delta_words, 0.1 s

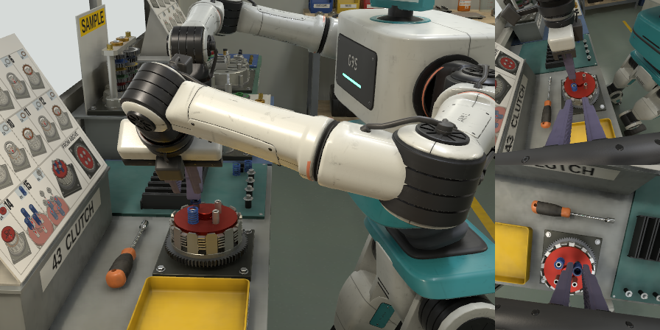R -95 432 963, 0 100 0, 5 0 100, 19. L -92 353 808, 4 71 70, 100 0 -5, 20. Base. Camera 549, 0 37 93, 100 0 0

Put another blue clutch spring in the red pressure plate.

R down 5 tipaway 0 close 6
